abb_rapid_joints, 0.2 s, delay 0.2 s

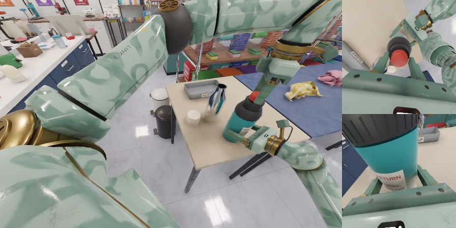R joints 55 20 -50 84 -102 49 -63, 591 48 65, 25 92 -31, 96 -26 0, 85. L joints 123 9 -99 61 -108 116 -60, 592 49 240, 0 -1 -100, -96 -30 1, 54. Torso joints 233. Base. Camera 172 54 467, 51 47 -72, 68 -74 0
T_ROB_R: MoveAbsJ [55.2,19.5,-49.5,83.9,-102.3,48.8,-62.7], vmax, fine, tool0;
T_ROB_R: g_MoveTo 84.7;
T_ROB_L: MoveAbsJ [122.8,8.5,-98.7,61.1,-108.2,116.2,-59.6], vmax, fine, tool0;
T_ROB_L: g_MoveTo 53.6;
Set_torso [233.1];
Set_base [0.0,0.0,0.0];

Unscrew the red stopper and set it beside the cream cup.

T_ROB_R: MoveAbsJ [55.3,19.6,-49.7,83.9,-102.4,48.9,-62.5], vmax, fine, tool0;
T_ROB_R: g_MoveTo 74.7;
T_ROB_L: MoveAbsJ [123.1,8.2,-99.6,60.8,-107.3,115.8,-69.7], vmax, fine, tool0;
